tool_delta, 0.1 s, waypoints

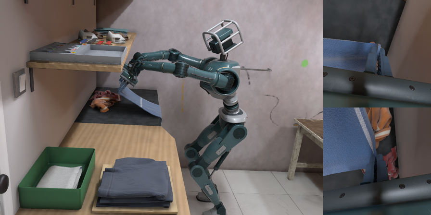R -260 517 2183, -57 82 -3, -82 -57 -5, 3. L -237 525 1948, -58 81 -3, -81 -58 -4, 4. Base. Camera 1516, 2 31 95, 100 -6 0

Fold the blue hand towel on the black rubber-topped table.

R500513512496500500497 L500513511497500500502 B500500500
